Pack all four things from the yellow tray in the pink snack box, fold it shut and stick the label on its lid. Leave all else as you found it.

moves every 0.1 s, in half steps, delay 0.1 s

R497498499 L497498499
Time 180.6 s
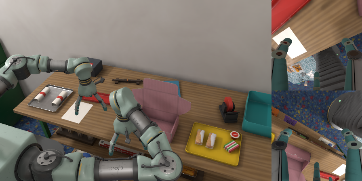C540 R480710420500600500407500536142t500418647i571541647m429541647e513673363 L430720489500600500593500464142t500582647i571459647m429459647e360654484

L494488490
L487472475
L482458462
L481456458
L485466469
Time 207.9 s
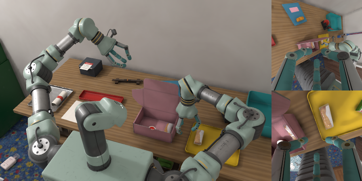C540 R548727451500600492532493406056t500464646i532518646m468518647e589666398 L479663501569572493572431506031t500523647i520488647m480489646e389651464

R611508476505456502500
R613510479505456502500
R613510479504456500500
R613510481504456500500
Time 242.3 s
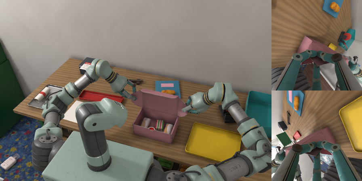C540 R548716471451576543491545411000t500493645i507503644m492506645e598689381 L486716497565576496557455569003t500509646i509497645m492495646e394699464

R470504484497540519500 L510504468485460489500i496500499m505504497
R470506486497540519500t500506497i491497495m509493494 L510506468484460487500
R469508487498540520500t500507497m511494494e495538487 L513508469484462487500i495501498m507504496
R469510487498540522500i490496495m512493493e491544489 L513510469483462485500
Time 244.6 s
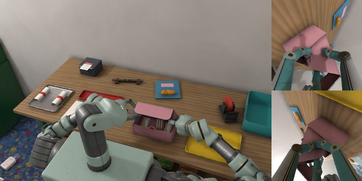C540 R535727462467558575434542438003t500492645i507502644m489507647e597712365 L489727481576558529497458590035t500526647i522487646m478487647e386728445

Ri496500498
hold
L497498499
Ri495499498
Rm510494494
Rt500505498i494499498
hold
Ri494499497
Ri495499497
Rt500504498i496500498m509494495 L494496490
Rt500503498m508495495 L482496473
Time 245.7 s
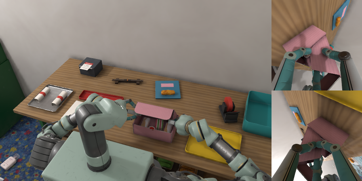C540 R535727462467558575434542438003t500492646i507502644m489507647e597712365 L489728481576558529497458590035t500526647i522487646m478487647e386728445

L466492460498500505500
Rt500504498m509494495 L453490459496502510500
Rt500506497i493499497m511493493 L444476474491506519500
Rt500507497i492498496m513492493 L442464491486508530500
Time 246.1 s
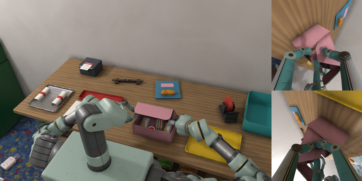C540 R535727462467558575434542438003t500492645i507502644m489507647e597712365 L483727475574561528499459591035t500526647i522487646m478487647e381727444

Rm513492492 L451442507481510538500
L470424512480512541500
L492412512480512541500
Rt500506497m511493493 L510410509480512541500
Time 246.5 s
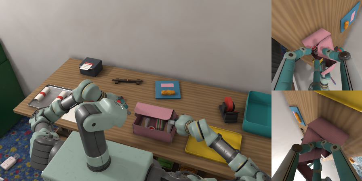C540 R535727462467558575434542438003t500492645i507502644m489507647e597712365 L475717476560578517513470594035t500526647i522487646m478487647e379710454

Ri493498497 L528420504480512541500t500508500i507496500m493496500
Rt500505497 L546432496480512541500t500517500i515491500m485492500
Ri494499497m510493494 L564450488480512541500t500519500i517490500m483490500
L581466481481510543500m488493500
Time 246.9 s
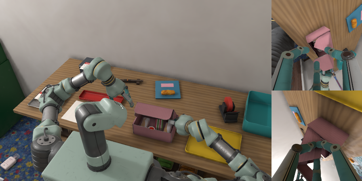C540 R535727462467558575434542438003t500492645i507502644m489507647e597712365 L479705476539592503525486596056t500537647i531482647m469482647e393688467

L591478480481510543500
Rt500506497i492498497m512493493 L597482477480510541500
Rt500507497i492497496m513492492 L597484477482512540500
L597488477481512538500
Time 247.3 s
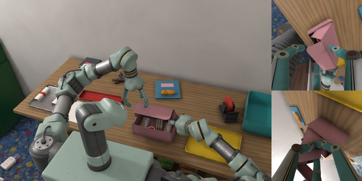C540 R535727462467558575434542438003t500492645i507502644m489507647e597712365 L495701472514598489533506594076t500546647i540477646m461477647e418671471

L585502480484510535500
Rt500506497i492498496m512493493 L565522484487506527500
Rt500505497i493498497m511493493 L539540490494504516500
Ri494499497m510494494 L515550494
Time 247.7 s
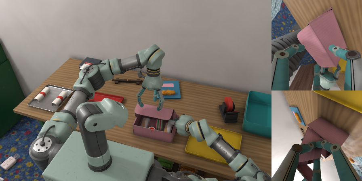C540 R535727462467558575434542438002t500492645i507502644m489507647e597712365 L509703468492598479535522591076t500546647i540477646m461477647e444660466

Rt500503498i496500498m508495495 L501544497
Rt500495500i504505500m501499497
Rt500486501i512509502m492504499 L497508499
Rt500483502i515511503m489506500
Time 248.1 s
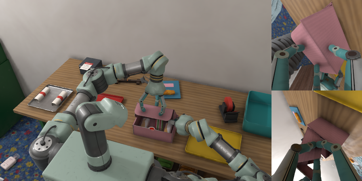C540 R535727462467558575434542438006t500490645i508502643m488507646e597712365 L510709468491597479536523591076t500546647i540477646m461477647e447664465

Ri514510503m489506501
Ri507505502m494504501
Ri502502500m496502500 Lm499500500
Rm497501500
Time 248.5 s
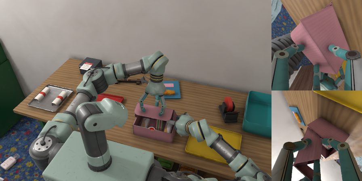C540 R535727462467558575434542438035t500474647i522513647m479513646e597712365 L510709468491597479536523591077t500546647i541476646m461476647e447664465

Li499501500
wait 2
R493496479 L497500499500500500500m498501500
R491494458 Li498501501m498502500
R497490441494504500500
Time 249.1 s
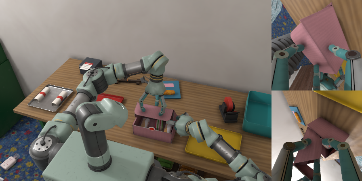C540 R535727460467558575434542438036t500474647i522513646m477513646e597712364 L510709468491597479535523591077t500546647i540476646m460476647e447664465

R510488442484506504500m500499500 L498498496i499501500
R534484456473510509500m501499500 Lm501500500
R553482471466512512500 L497498497502500499500m501499500
R564482497460514514500m501500500 L494506492509498496500i501500500e489522505
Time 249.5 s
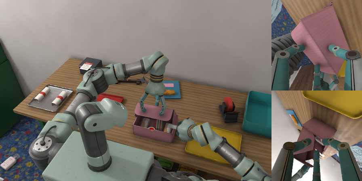C540 R536726451468562571431536437036t500474647i522513646m477513647e600709359 L510710468491597479535523591076t500546647i539477647m459478647e447664465

R562488518458516513500 L491516484517494493500
R554494541458516513500 L488522477521494489500
R545502555458516513500t500496499i504502500m497502500 L488524477524496490500
R530508561459514515500t500488499i511506500m489506500 L490524476526500489500i501499500
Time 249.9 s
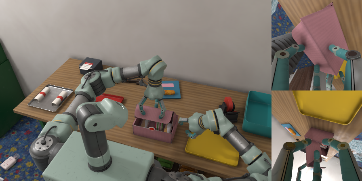C540 R549725454468577555422511439036t500474647i522513646m477513647e602701362 L509712465496599488534513593076t500546647i540477647m460477647e444669467

R515516563459514515500t500480500i518510500m483510500 L491524478525500492500
R503522564459516515500t500480500i518510500m482510500
R495526565460516512500 L494506492507500497500
R490530569460516512500t500494500
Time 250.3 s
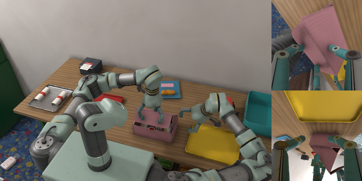C540 R552728465464585538417488446075t500453647i539523647m461522647e598698377 L508716463500600501534499594077t500546647i540477647m460477647e440673468

R486532571460516512500 Li499500500
R486532566462514512500
R488526555467512509500 Lt500499500
R492516534481508506500
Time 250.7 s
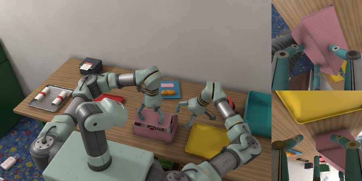C540 R550734475459589521414471457084t500450647i543525646m457525647e588695395 L508716463501600502534498594077t500546647i540476647m460477647e440674468

R495504515 Li500501500
hold
L499498498
hold
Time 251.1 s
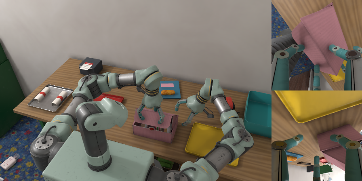C540 R550736480457589515414465463084t500450647i543525646m457525647e583693401 L508716463501600502534498594077t500546647i540477647m460477647e440673468

R497500499
R488518498
R477534497500502500500 L497500499
R470540491 L497508497509500496500
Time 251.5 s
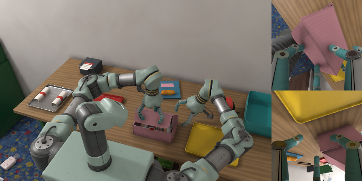C540 R549738480457589515414465463084t500450647i543525646m457525647e583694401 L508716463501600502534498594077t500546647i540477647m460477647e440673468

R474530485 L497518497518502492500e486502504
R484514487e498516494 L498526501527502491500e486508504
R492504490e499506498 L500528506525502492500e488504503
L502528516513500495500e492508501
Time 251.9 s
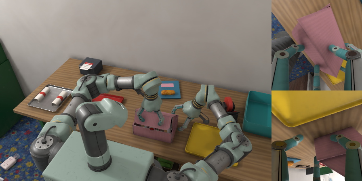C540 R545743478458589516414465464084t500450647i543525646m457525647e583699400 L508719463504599510535489593077t500546647i540477647m460477647e438674469

L504526520e500506500
L501526513504500498500
L497532499511500495500
L495532489517500493500
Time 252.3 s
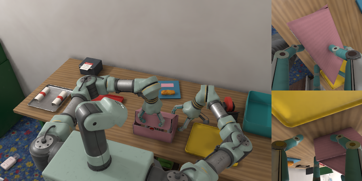C540 R545743478457589516414465464084t500450647i543525646m456524647e583698399 L509725466506598517534482592077t500546647i540476647m460477647e437675469

Rm501501500 L495530487518500492500i500502500e494516500
L495522489
L496510495
Lm500501500
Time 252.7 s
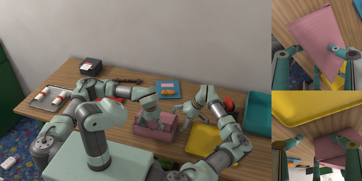C540 R545743478458589516414465464084t500450647i543525646m456524647e583698399 L509729464510596527533471590077t500546647i540476647m460476647e436677469

Rm501502500 L497500499500500500500i499502500
hold
Li499503500m500502500
Rm501502500 L497500499498500501500t500505500i503500500m496500500
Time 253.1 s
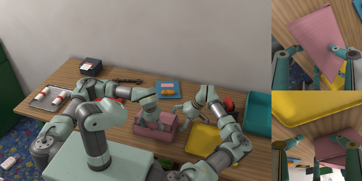C540 R545743478457589516414465464084t500450647i543525646m456525647e583698400 L509730464510596528533471590077t500546646i540476647m460476647e436677469

L496500495493500503500t500507500i505500500m495499500
Rm502502500 L494500490487502505500
L493500483483502505500t500510500i510496500m491496500
L492504480481502506500t500507500i506497500m495497500
L492510482479500507500t500509500i506495500m495496500
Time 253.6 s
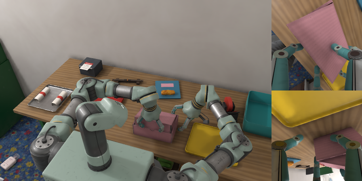C540 R545743478457589516414465464084t500450647i543525646m457525647e583698400 L508730463508597522534477591089t500554646i545476647m455475647e436678469

Rm501501500 L494512485482500508500i502497500
L495514489483500507500
L495514493487500505500t500501500
L496514495491500504500t500499500
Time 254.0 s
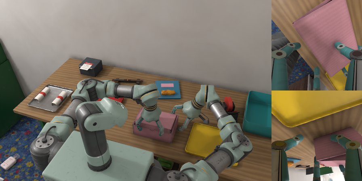C540 R545743478457589516414465464084t500450647i543525646m457525647e583698400 L507732460504599511535488593103t500563646i550471647m450471647e437679469

L497512497492500501500t500498500
Lt500497500
Lt500495500
Lt500495501
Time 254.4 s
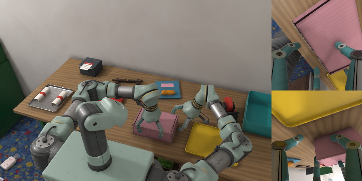C540 R545743478457589516414465464084t500450647i543525646m457525647e583698399 L507734460503600506535493593103t500563646i550471647m450471647e437681468

Lt500494501
Lt500493501
R499494498 L497498497t500493501
R512478497m500501500 L496478495t500492501
R527458497 L492452497499500503500t500492500
R539438495503498501500 L482428510503504503500t500497500
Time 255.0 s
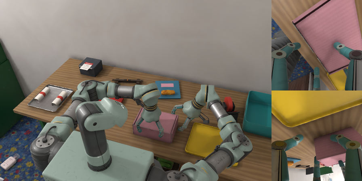C540 R545743478457589516414465464084t500450647i543525646m457525647e583698399 L507734460503600506535493593100t500558647i550471647m450471647e437681468

R537426489503492503500m499499500 L465418525510510502500t500502500
R525420481507480506500 L441426551517518504500t500504500
R510418476511470511500 L423438569519522505500t500499500i497502500m504502500
R499422470512462514500 L409454583522524506500t500489500i490506500m510506500
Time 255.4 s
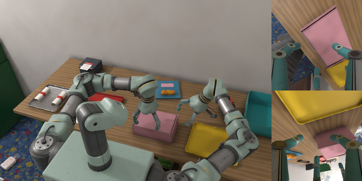C540 R552731476455588515416465459084t500450647i543525646m457525647e587691398 L502721464502599511540489591099t500556647i550471647m450471647e432670470

R495426463513460516500t500504500i496498500m504498500 L407464588524524505500m510506500
R495438452512460514500t500512500i490494500m510494500 L405478589526526506500i490506500m510506500
R498450442512460514500t500512500i490494500m510494500 L405486589526526506500t500491500i490506500m510506500e407488495
R501466435512460514500t500512500i490494500m510494500 L405494589526528506500t500489500i489506500m511506500
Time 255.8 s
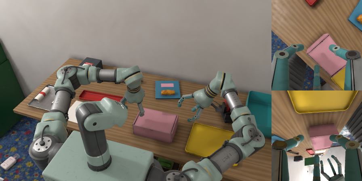C540 R552718470445583511431462438076t500454647i540523646m460523647e590685395 L487714480501597525554479582077t500546647i541477647m460477647e416661471

R502476428513460516500t500512500i490494500m511494500 L405498589525526507500t500488500i489506500m511506500
R505484422513460516500t500512500i490494500m511494500 L403500590525526507500t500491500
R503488419513460516500t500512500i490494500m511494500 L405500589525526507500t500495498i494503498m506503498
R503492425512464512500t500512500i490494500m511494500 L406500591526526504500t500496500i497502500m503501500
